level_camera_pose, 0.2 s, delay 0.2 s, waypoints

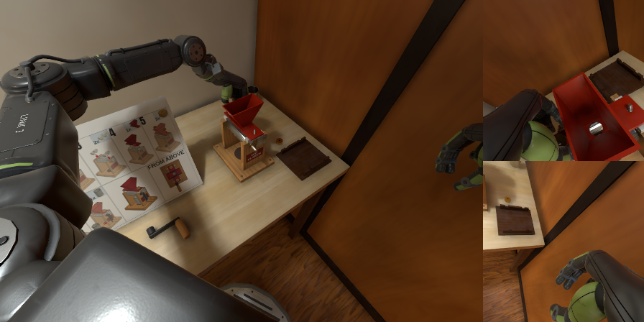R 390 320 217, -2 98 -17, 18 18 97, 28, tips 15 25 124, 24 68 125, 7 69 125, -10 40 66, -21 39 59. L -14 426 542, 9 99 -13, -82 0 -57, 14, tips 15 -26 124, 15 -66 125, 6 -43 74, -10 -40 66, -22 -39 59. Base. Head 25 52. Camera 1412, 0 79 62, 100 0 0
R597580304498598483518518597028t500500500i500500500m500500500r500500500l500500500 L496606386509599487418500443014t500500500i500500500m500500500r500500500l500500500 B500500500 E500500

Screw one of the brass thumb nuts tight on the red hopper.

R597580305498598482518518597029t500499500r500500499l501500499 L495607390509599487418500443015i500498500m500500499l500500499 E497500
